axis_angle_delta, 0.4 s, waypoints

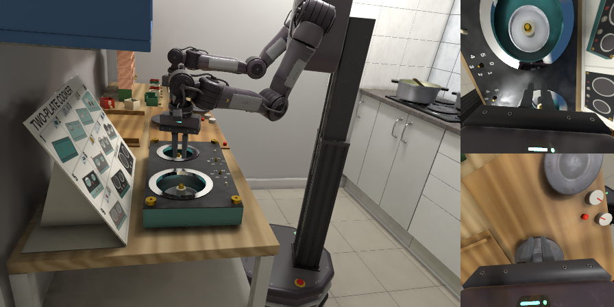R 610 -86 89, 0 0 -100, -100 0 0, 15. L 423 493 99, -1 0 -100, 100 7 -1, 15. Base. Camera 193 1356 496, 8 -91 -40, -99 -13 10

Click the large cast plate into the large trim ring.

right position: 0.0 0.0 0.0; rotation: 0.15 0.23 0.96 0.1
left position: 7.0 -13.1 0.0; rotation: 0.10 -0.23 -0.97 1.0
base: 0.0 0.0 0.0
